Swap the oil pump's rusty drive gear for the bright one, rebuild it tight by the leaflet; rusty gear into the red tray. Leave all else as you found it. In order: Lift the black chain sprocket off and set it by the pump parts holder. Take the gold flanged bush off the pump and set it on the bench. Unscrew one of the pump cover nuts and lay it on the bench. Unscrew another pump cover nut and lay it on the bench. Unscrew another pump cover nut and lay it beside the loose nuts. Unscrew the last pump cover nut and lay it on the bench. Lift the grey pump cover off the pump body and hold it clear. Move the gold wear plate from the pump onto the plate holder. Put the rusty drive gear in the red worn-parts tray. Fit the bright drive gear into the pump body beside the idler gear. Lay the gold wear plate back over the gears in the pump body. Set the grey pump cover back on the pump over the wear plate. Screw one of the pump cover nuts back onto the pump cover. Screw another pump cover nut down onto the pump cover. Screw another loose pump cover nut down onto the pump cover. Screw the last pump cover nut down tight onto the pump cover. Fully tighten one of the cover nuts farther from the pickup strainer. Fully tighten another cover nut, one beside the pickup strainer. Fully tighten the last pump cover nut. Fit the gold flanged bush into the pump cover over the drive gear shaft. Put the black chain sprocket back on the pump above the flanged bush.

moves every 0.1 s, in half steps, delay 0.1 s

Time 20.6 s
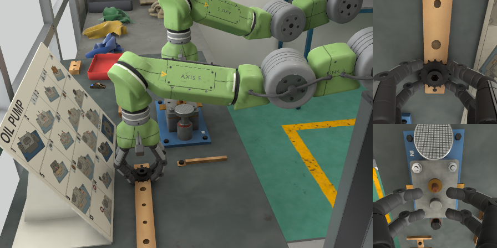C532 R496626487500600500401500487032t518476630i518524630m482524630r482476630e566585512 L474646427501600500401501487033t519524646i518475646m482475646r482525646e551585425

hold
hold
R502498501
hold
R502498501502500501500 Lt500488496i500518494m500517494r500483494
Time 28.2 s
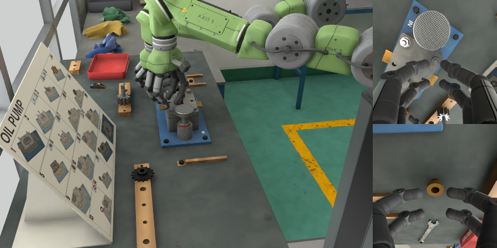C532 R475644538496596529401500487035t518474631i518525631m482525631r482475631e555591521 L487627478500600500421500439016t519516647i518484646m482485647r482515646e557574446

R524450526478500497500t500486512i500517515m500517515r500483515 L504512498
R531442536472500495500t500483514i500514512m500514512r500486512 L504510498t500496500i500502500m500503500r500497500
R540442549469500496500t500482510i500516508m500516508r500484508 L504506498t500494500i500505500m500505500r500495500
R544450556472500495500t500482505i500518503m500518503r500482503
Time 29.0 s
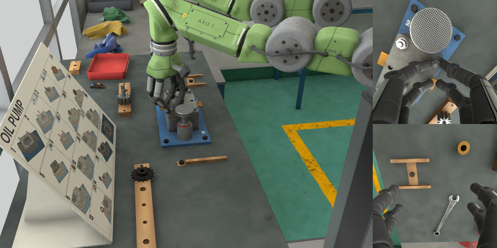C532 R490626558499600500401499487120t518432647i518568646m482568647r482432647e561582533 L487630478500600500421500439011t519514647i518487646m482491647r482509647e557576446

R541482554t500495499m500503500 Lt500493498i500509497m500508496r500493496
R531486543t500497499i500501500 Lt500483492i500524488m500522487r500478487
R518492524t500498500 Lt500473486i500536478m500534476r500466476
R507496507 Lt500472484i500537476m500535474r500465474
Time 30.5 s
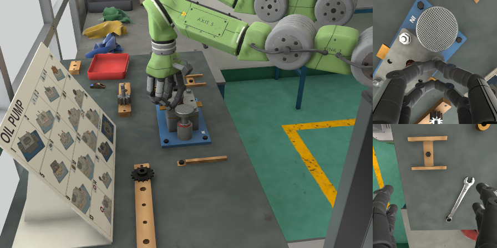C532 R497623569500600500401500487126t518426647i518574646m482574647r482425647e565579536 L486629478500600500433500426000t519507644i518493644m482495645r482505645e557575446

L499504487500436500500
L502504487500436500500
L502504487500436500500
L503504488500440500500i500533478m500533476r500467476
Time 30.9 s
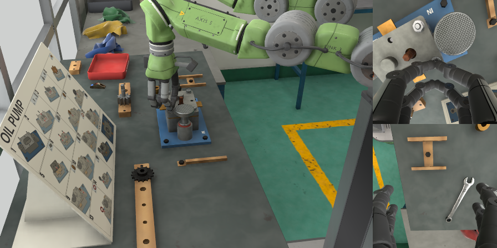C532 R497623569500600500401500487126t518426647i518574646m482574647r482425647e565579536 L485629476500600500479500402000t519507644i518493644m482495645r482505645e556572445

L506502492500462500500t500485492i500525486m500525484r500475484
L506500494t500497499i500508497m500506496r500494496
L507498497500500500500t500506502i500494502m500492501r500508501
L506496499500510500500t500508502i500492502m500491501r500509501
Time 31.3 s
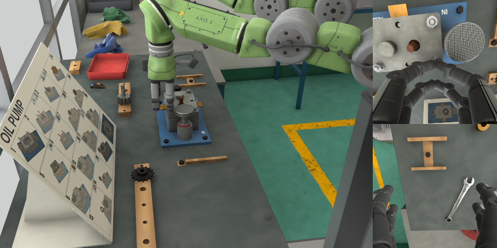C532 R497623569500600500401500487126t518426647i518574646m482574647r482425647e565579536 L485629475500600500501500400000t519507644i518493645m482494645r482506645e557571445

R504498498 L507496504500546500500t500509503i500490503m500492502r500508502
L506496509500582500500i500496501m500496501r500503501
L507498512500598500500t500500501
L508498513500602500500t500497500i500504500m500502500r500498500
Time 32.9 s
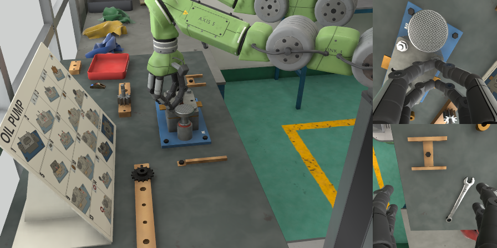C532 R497623569500600500401500487126t518426647i518574646m482574647r482425647e565580536 L487628478500600500426500433000t518507646i518493647m482494646r482506645e557575446

L494502484500396500500t500493497i500512495m500510496r500491496
L497502483500396500500t500492497i500513494m500511495r500489495
L500502483500402500500
L502502489502440501500t500495498i500509496m500507497r500493497
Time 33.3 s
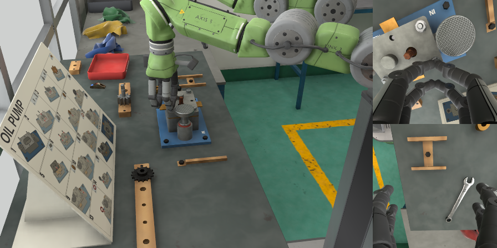C532 R497623569500600500401500487126t518426647i518574646m482574647r482425647e565579536 L485628476500600500482500402000t518506646i518493647m482495646r482506645e556572446

L503502495502486501500t500501499i500501498m500499499r500500499
L505500503500540500500t500505501i500496500m500494501r500505501
L507500512500580500500t501506501i500495500m500494501r500506501
L508500513500598500500t501506501i500495500
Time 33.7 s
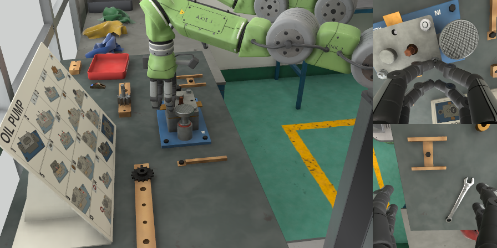C532 R497623569500600500401500487126t518426647i518574646m482574647r482425647e565580536 L486628476500600500478500402001t518509646i518491646m482492646r482508646e557571445

L511498512500602500500t500502501i500502501m500502501r500498501
L513500509502602501500i500504500m500504500
L513500506502596501500m500505500r500495500
L511500502500558500500i500501500m500505500r500495500
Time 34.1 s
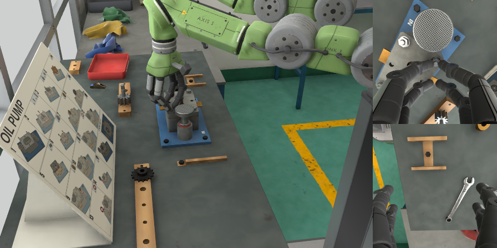C532 R497623569500600500401500487126t518426647i518574646m482574647r482425647e565579536 L487628478500600500418500443005t518512647i518491647m482492647r482509647e557575446

L504500498499512502500t500493497i500509496m500508496r500492496
L496500495500458500500t500492497i500510496m500509496r500491496
L491500492500418500500
L490500486500400500500t500495498i500509496r500492496
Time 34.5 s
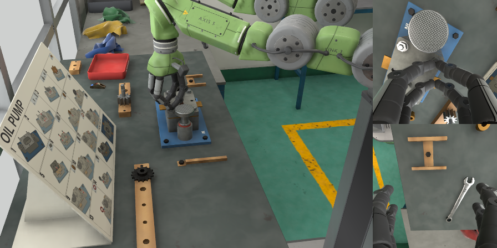C532 R497623569500600500401500487126t518426647i518574646m482574647r482425647e565579536 L487628478500600500420500439000t518508645i518493646m482494646r482506646e557575446

L491502484500398500500t500496499i500508497
L495502482500396500500
L500500483500404500500i500508497
L503500488500442500500t500498499i500505498m500505498r500495498
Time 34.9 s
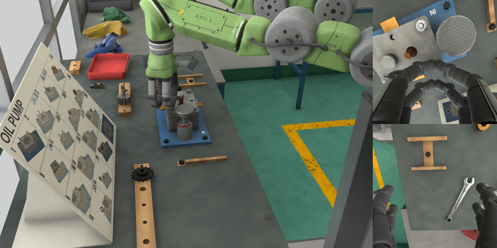C532 R497623569500600500401500487126t518426647i518574646m482574647r482425647e565579536 L485628476501600500483500401000t518507646i518493646m482494646r482506646e556571446

L503500495499488502500t501502500i500499499m500499499r500501499
L505500503501540503500t501505501i500495500m500494500r500505500
L508500510502580501500r500505500
L508498513500598500500t500505501i500495501
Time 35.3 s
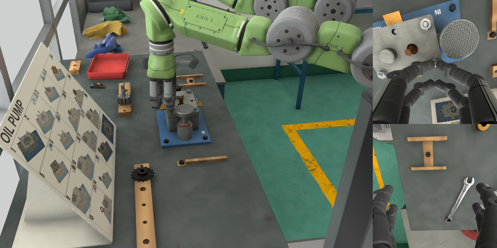C532 R497623569500600500401500487126t518426647i518574646m482574647r482425647e565580536 L486628476500600500470500405005t519511646i518490646m482490646r482509646e557571445

L509498511500602500500t500499501i500501501m500502501r500498501
L512500511500602500500t500496500i500504500
L514500507500596500500t500495500i500505500m500504500r500496500
L511500502500558500500t500500499i500501500m500506500r500495500
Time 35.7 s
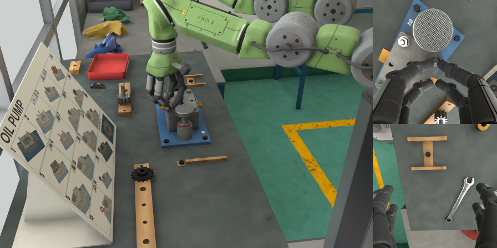C532 R497623569500600500401500487126t518426647i518574646m482574647r482425647e565579536 L488628479500600500414500449003t519509647i518490647m482492647r482508647e558574446

L506502499500512500500t500493497i500510496m500510496r500490496
L497502493500460500500r500492496
L492500490500418500500r500492496
L490502486502400501500
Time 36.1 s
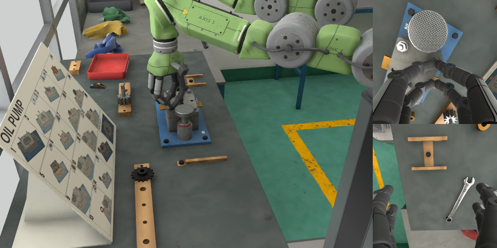C532 R497623569500600500401500487126t518426647i518574646m482574647r482425647e565579536 L487628478500600500426500433000t519507646i518493646m482494646r482506646e557573446

L493502486500396500500t500494498i500509496m500509496r500491496
L497502483500396500500i500511495m500510495r500490495
L500502483500402500500t500493497r500489495
L503500488500440500500t500496498i500507496m500507496r500493496
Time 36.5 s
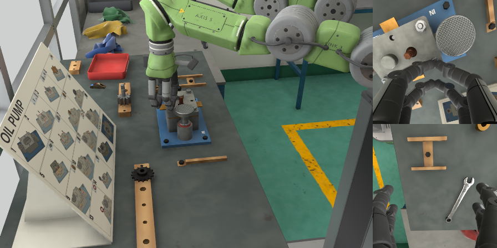C532 R497623569500600500401500487126t518426647i518574646m482574647r482425647e565579536 L485628476500600500482500402000t518507646i518493646m482494646r482506646e556570445

L503500495500486500500t500501500i500501499m500499499r500500499
L505500503500540500500t500505501i500496501m500494501r500506501
L507500512500580500500t500506501i500495501m500494501
L508500513502598501500t500506501i500495501
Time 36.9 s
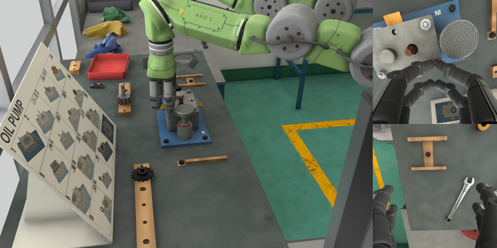C532 R497623569500600500401500487126t518426647i518574646m482574647r482425647e565579536 L486628476501600500479500402001t518509646i518491646m482491646r482508646e557569445

L511498512502602501500t500498500i500502500m500503500r500497500
L513500509499602502500t500496500i500505500m500505500r500495500
L514500507499596502500t500498500
L509500504500560500500t500502500i500505500m500505500r500495500
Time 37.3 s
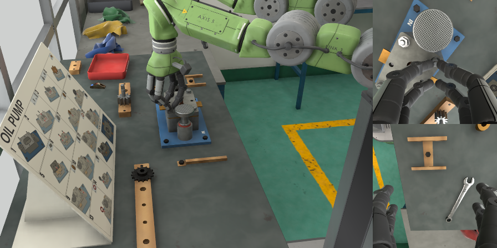C532 R497623569500600500401500487126t518426647i518574646m482574647r482425647e565579536 L488628479500600500414500450002t518509647i518491647m482492647r482507647e558574446

L506502499500522500500t500496498i500507497m500506497r500494497
Lt500493497i500509495m500509495r500491495
Lt500492497i500510495m500510495r500490495
Lt500495499i500507497m500508497r500492497
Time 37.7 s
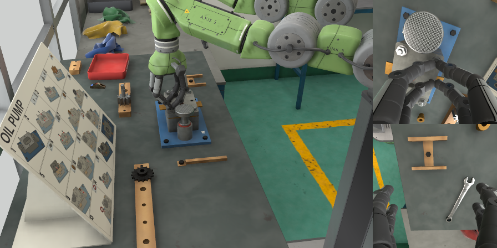C532 R497623569500600500401500487126t518426647i518574646m482574647r482425647e565579536 L488628479500600499409500459000t518507645i518493646m482494646r482506646e558574447

Lt500495498i500509496m500509496r500491496
L499502497500488500500t500494498i500510496m500510496r500490496
L496502492500454500500t500494497i500512494m500512494r500489494
L491502489502418501500t500493497i500513494m500513494r500487494
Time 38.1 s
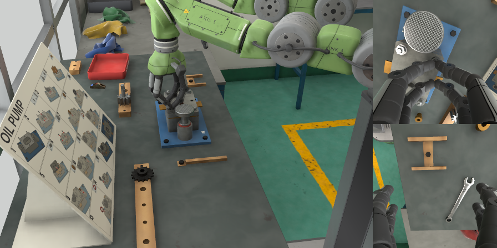C532 R497623569500600500401500487126t518426647i518574646m482574647r482425647e565579536 L488628479500600499412500453000t518507646i518493646m482494646r482506646e558574447

L490502486502398501500t500492496i500514493m500514493r500486493
L494502484500394500500t500491496i500516492m500515492r500485492e493494496
L495502482500394500500t500490496i500517492m500516492r500484492e494498494
L500502483500402500500t500490495m500516491e497504493
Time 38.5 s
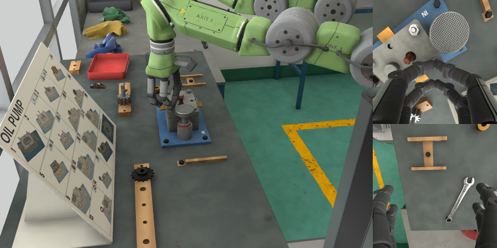C532 R497623569500600500401500487126t518426647i518574646m482574647r482425647e565580536 L486628476500600500464500407000t518507646i518493646m482494646r482505646e557571446

Re497498501 L503500488500440500500t500493497i500512494m500511494r500489494e499510494
L503500495500486500500t500500499i500502498m500501498r500499498e498508499
L505500503500538500500t501505501i500496501m500494501r500506501
L508500510500578500500t501506501i500495500m500494501r500506501
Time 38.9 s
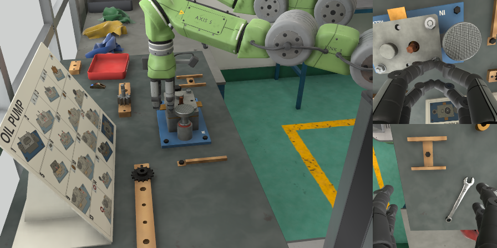C532 R497623569500600500401500487126t518426647i518574646m482574647r482425647e565579536 L485628475500600500494500400000t518507645i518493646m482493645r482506645e556572445

L509500511502598501500t500506502i500495501r500505501
L509500511502602501500t500499501i500501501m500502501r500498501
L512498511500602500500t500496500i500504500m500504500r500495500
L514500507500596500500t500499500i500505500m500505500
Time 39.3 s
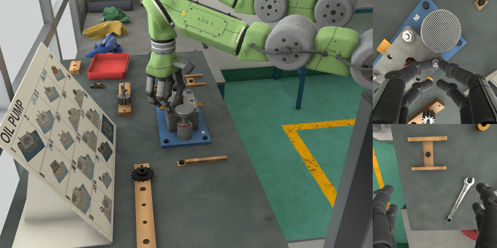C532 R497623569500600500401500487126t518426647i518574646m482574647r482425647e565579536 L487628478500600500424500435005t519511647i518490647m482491647r482509647e557576446

L509502504500558500500t500498499i500502499m500502499r500498499
L503502499500512500500t500492497i500511496m500510496r500490496
L497502493500458500500i500512495m500511495r500489495
L492502490500418500500i500511495
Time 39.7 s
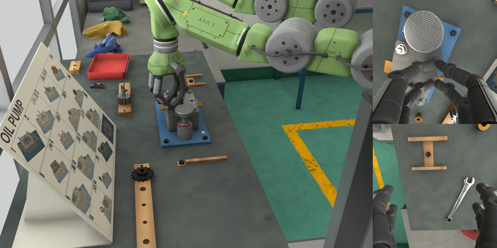C532 R497623569500600500401500487126t518426647i518574646m482574647r482425647e565579536 L488628479500600500415500447000t519507646i518493646m482494646r482506646e557576447

L491502484500400500500t500493497i500511495m500511495r500490495
L492502483500396500500t500492496i500512494m500512494r500488494
L496502481500394500500t500491496i500513494m500513494r500487494e498490492
L501502481500400500500i500514493m500513493r500487493e500494493
